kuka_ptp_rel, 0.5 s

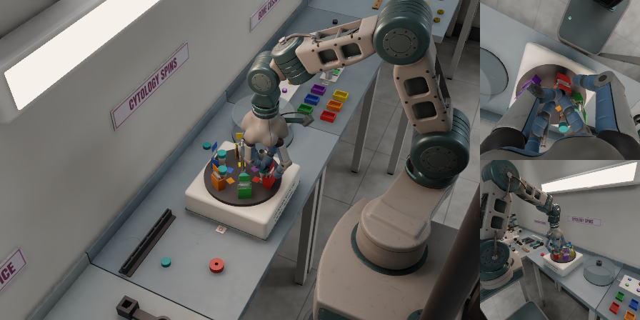R joints 101 -109 19 108 0 53 -61, 395 -109 156, 0 0 -100, 35 94 0, 0, tips 0 -8 156, 45 0 158, 0 8 155, -26 0 157. Torso joints 594. Base. Camera 25 736 1055, 33 -64 -69, -89 -45 -1

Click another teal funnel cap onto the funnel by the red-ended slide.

PTP_REL {A1 -0.81, A2 0.53, A3 -4.19, A4 -0.66, A5 0.09, A6 4.70, A7 0.21}
GRIP(0.1)
SET_thumb({thumb_x 0.0, thumb_y 0.3, thumb_z 1.4})
SET_middle({middle_x 0.0, middle_y 1.9, middle_z 1.4})
